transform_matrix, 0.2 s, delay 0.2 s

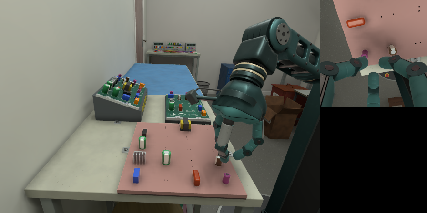R 421 3 855, -1 0 -100, -92 -40 1, 20, tips 0 -19 152, 16 9 152, -15 9 152. Base. Camera 696 234 1100, -38 -83 -40, -91 41 3
matrix: 0.401 -0.916 -0.006 0.421 -0.916 -0.401 -0.002 0.003 0.000 0.006 -1.000 0.855; gripper: 0.020; thumb: 0.000 -0.019 0.152; index: 0.016 0.009 0.152; middle: -0.015 0.009 0.152
base: 0.000 0.000 0.000

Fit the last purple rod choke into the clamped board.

matrix: 0.418 -0.909 -0.004 0.430 -0.909 -0.418 -0.001 0.020 -0.001 0.004 -1.000 0.816; thumb: 0.000 -0.018 0.152; index: 0.015 0.009 0.152; middle: -0.016 0.009 0.152
